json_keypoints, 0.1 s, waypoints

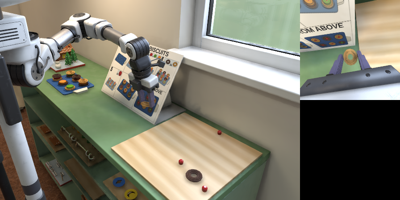R 571 -239 108, 20 -2 -98, -9 -100 0, 43. Camera -80 -787 560, 69 56 -46, 64 -77 0
{"arm": {"points": [547.6, -237.0, 226.0, 573.9, -207.9, 108.4, 568.3, -270.1, 108.3]}}

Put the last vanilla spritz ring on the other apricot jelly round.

{"arm": {"points": [550.1, -183.0, 225.8, 575.1, -153.8, 108.1, 570.3, -214.6, 107.8]}}
